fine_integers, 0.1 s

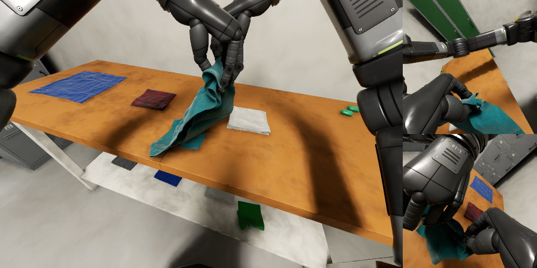R 567 -139 1109, 2 4 -100, 45 89 5, 0, tips 16 41 125, 19 55 126, 4 50 126, -13 47 122, -27 49 110. L 453 -92 1102, -3 -11 -99, 28 95 -12, 0, tips 9 -47 121, 20 -55 126, 5 -59 127, -13 -49 122, -29 -52 110. Head -10 30. Camera 205 -17 1213, 71 -15 -69, -16 -99 4
56660,-13861,110941,7285,30416,741,0,1589,4109,12480,1939,5494,12625,434,5015,12561,-1263,4661,12178,-2718,4881,10951,45305,-9212,110237,-4487,-30916,1822,0,882,-4719,12060,1956,-5494,12615,459,-5901,12685,-1280,-4912,12219,-2875,-5186,10956,-1707,5192

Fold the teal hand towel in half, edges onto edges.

56606,-14030,114775,7402,30111,898,0,1980,7470,10721,1961,3434,11714,481,4134,12075,-1262,4730,12177,-2707,4925,10912,44978,-9158,114457,-4660,-31016,2632,0,1839,-6853,10995,1963,-3425,11709,447,-4602,12082,-1264,-4840,12186,-2708,-4990,10880,-1732,5194
